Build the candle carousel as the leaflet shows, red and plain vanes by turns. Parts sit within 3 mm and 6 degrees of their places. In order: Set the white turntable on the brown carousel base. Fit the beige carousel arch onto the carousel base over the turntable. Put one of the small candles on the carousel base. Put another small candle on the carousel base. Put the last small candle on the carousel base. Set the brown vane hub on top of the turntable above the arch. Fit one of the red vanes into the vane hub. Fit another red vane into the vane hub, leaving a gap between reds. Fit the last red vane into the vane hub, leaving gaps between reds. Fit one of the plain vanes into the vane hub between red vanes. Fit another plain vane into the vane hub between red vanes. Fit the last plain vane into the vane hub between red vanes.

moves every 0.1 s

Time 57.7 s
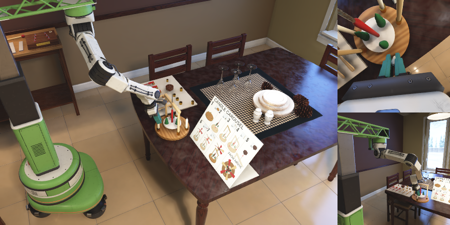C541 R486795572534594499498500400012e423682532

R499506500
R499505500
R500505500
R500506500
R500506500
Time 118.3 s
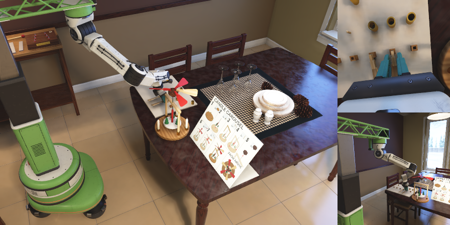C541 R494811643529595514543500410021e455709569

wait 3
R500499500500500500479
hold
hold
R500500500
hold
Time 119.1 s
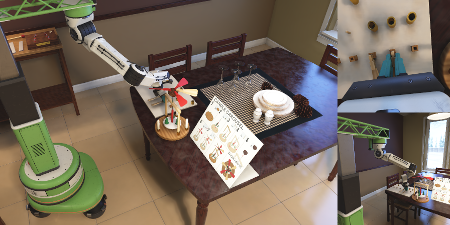C541 R494811643529595514543500410012e455709569

hold
hold
hold
R500491500
R500480499
R501469497
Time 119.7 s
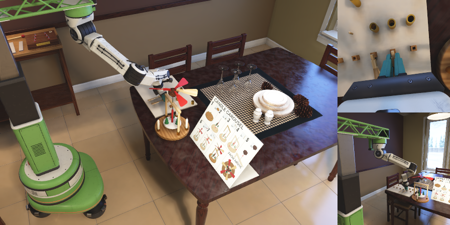C541 R494807643529595514543500410011e456707568

R502462494
R504453488e502465481
R506446481500498500500e499456476
R506442478500494501500
R505443476500490501500
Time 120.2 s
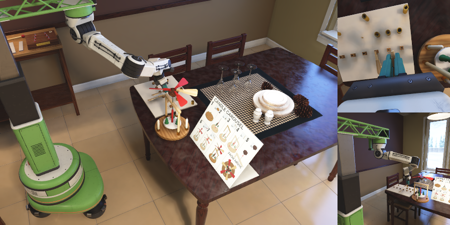C541 R496781636529595515547500412011e455688557

R505445474499486502500
R505445471499484502500
R505446469499483502500
R504448467499482502500
R503450465498482502500
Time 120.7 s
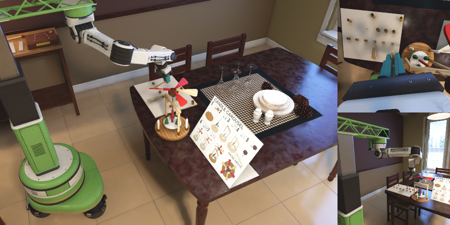C541 R498752620521596520570500428011e445663544

R503452462498484502500
R503455457499488501500
R504460453500492501500
R503467448
R503477445500498500500
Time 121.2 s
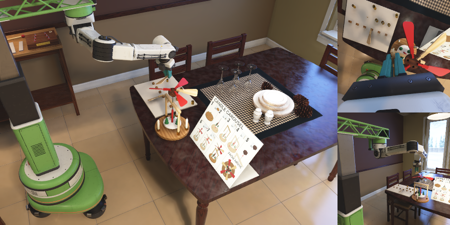C541 R500730596515596522582500443011e427653534

R502491446
R501505452
R500517467
R500523481
R501523492
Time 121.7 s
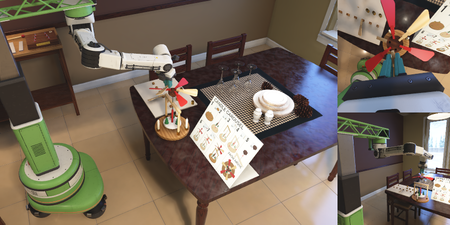C541 R500733576515596523583500444011e418659529

R500518497
R499510500
R500503501
hold
hold
hold
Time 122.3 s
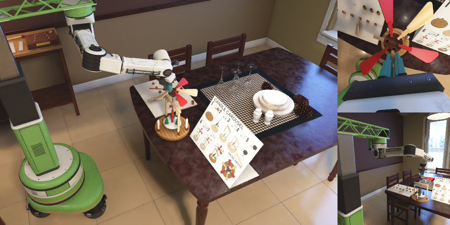C541 R500738575515596522583500444011e418662529

R502501501
R503502501500501500500
R504503501
R503504501
R501505501
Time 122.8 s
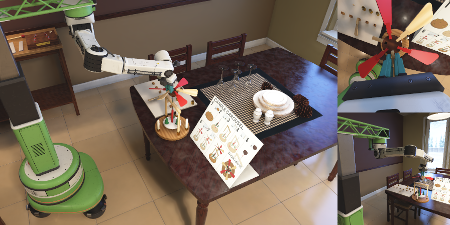C541 R502740575515596522582500443011e420663529

R500506500
R499506499
R498506500
R498505500501501499500
R498504500
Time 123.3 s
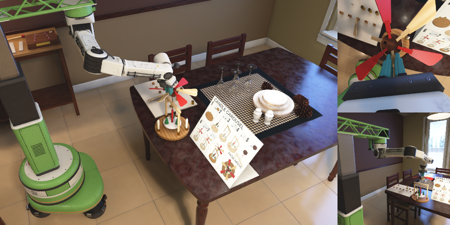C541 R501743575516596523582500442011e419665529

R498504499
R498504500
hold
R499501500501500500500
hold
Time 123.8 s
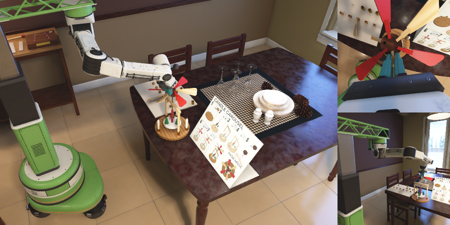C541 R501744575517596524582500442011e418666529

hold
R500500500499500500510
hold
hold
hold
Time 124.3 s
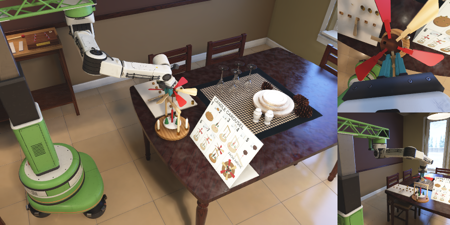C541 R501744575517596523582500442018e418666529

hold
hold
hold
hold
hold
hold
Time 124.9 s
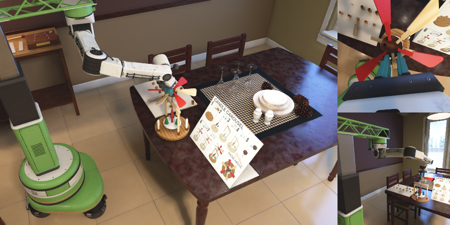C541 R501744575517596523582500442021e418666529

R500489500
R499478502
R496474509
R494478519
R491489533500501500500
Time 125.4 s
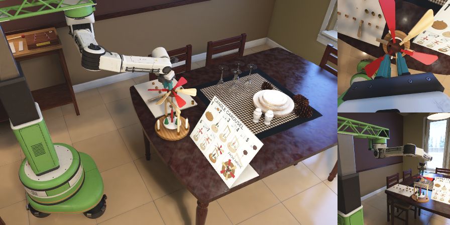C541 R500736578517596523582500442021e418660529

R488502544501503500500
R487517549501507500500
R487528549501513499500e523504510
R487534548501517499500e529508514
R488537546501519499500e533511516
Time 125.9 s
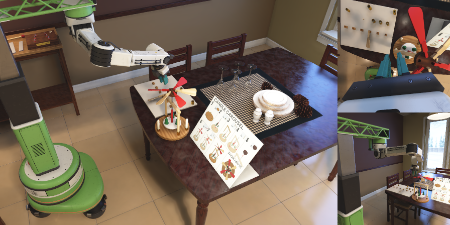C541 R493745604521595521571500429021e429659534

R488539544501520499500
R488539544501519499500
R487539544501517499500
R488539544501514499500
R487539544500508499500
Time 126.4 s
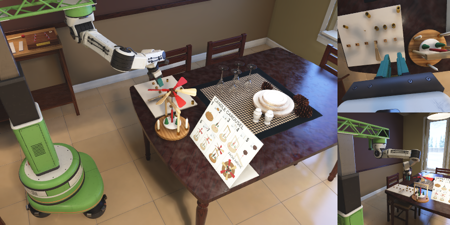C541 R487766627529595515546500411021e448675547

R488539544500503499500
R489540544
R491541543
R495542537
R499541529
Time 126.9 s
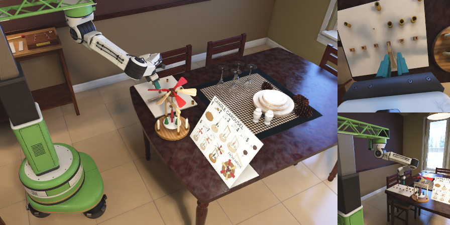C541 R482788650530594514543500410021e458698566

R503534518
R505525508
R504513502
hold
hold
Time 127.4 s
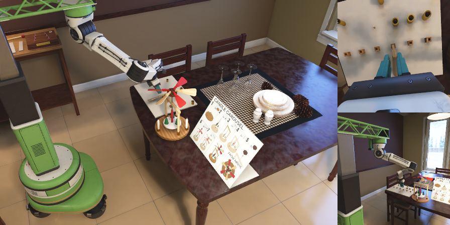C541 R483799655530594514543500410021e459706573

hold
hold
R503507501
R506516502
R507520502
R506519503
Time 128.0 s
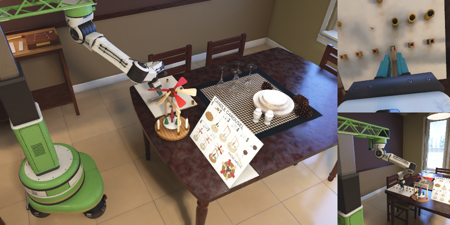C541 R485805656530594514543500410021e459709575

R506518502
R505516502
R503509501
hold
hold
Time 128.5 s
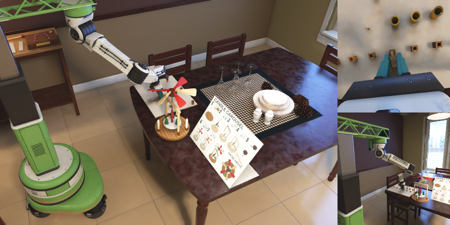C541 R488811657530594514543500410021e458713578

hold
R500499500500500500479
hold
hold
hold
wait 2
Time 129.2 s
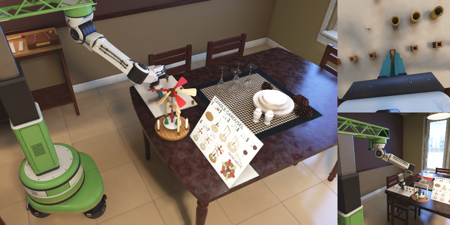C541 R488811657530594514543500410011e458712578

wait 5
R501501499
hold
hold
R500491499
R501481499500501500500
R501471497500503500500
R502464493500507500500
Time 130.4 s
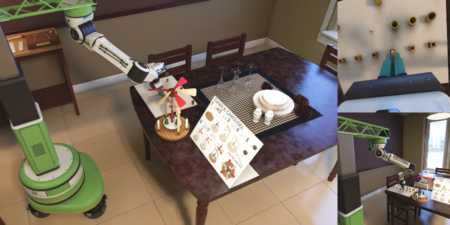C541 R488806656530594514543500410011e459709575

R504455486500513501500
R506448478499518501500e501474480
R507445473499522501500e500472479
R507446471500525501500
R508447469500528502500
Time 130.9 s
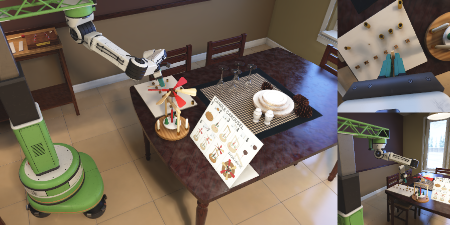C541 R491777645532595503509500400011e458696565

R508448468500530502500
R508449467500530501500
R508451465500530501500
R508452464500530501500
R508453463500530502500
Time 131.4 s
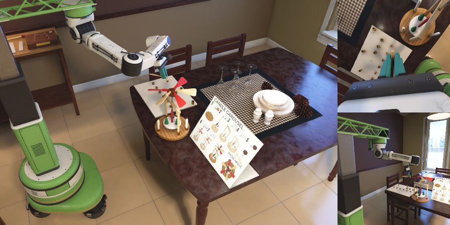C541 R495750627527596488456501410011e454685555

R508455460500530502500
R508458456500529501500
R509463453500527501500
R510471451500524501500e482476480
R510486453500519500500e482475482
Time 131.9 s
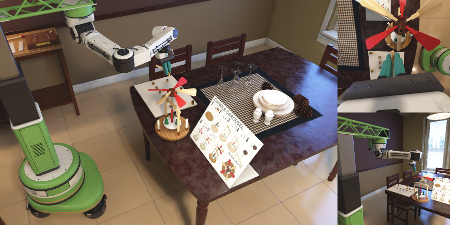C541 R499730603515596478418500443011e447673546

R508500460500514500500
R506512472500509500500
R503521485500506500500
R501520494
R500517498
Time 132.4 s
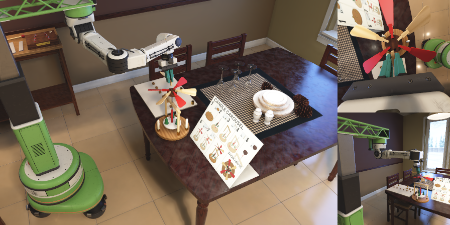C541 R502736590511596475409500458011e442673542

R500509500
R500503501
hold
R500500500
hold
R498501499
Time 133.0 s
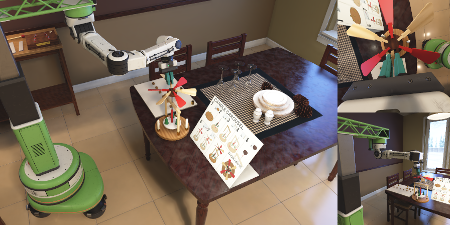C541 R502738590511596475409500457011e442675542

R497503498
R497504497
R499505498
R500505499
R500505500
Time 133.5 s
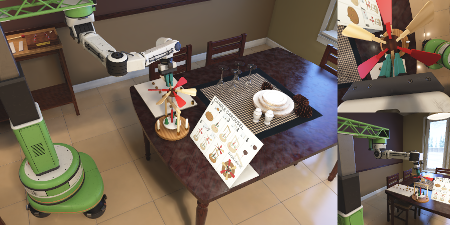C541 R501741589511596475410500457011e441676541

R500505501
R500505502499500499500
R500505502
R500505502499499499500
R501505502499499499500
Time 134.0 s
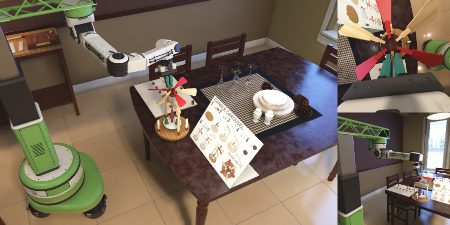C541 R501744590513596474410500457011e441677542

hold
R500501501
hold
hold
R500501500500500500510
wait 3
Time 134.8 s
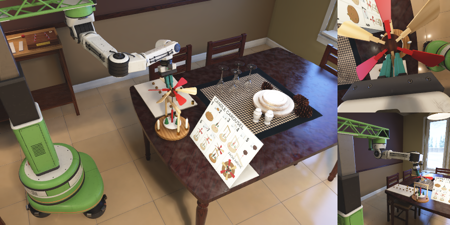C541 R502744590514595473410501457011e442677542

hold
hold
hold
hold
R500488500
R500477500
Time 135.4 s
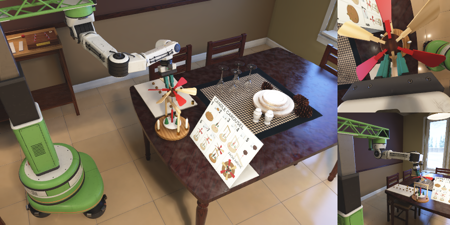C541 R502743590513595473410501457021e442677542

R499472500
R499476500
R500485500
hold
R500499500
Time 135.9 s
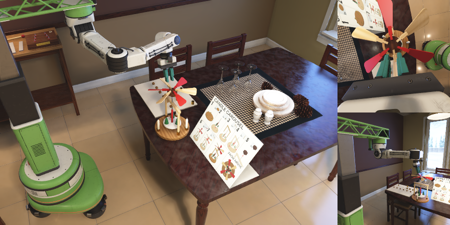C541 R501733590513596474410501457021e442671542

hold
R500497500500500500540
R498487500500500500540
R494476501500500500540
R482471503500500500540
R471472505500500500540e489471494
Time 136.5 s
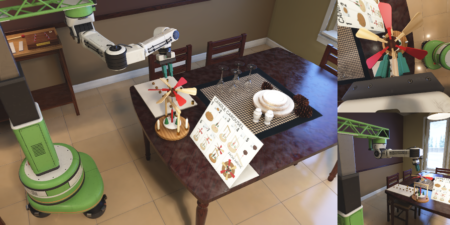C541 R498725591514595474410501457029e440666541

R459477508500500500537e485468493
R454482509
R460488507e486481495
R471491505500501501500e490477498
R484495503e495483500
